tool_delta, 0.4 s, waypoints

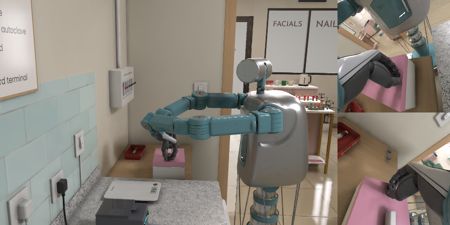R 9 526 1638, 0 100 0, 43 0 90, 21, tips 15 29 124, 22 64 125, 4 65 124. L 8 526 1453, 0 100 0, -82 0 -58, 20, tips 15 -28 124, 22 -62 125, 4 -65 125. Base. Camera 1508, 0 20 98, 100 -1 0

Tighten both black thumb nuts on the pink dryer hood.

R499499500500500438512t500493500i500507500m500506500 L499499500500500439514t500507500i500491500m500494500 B500500500
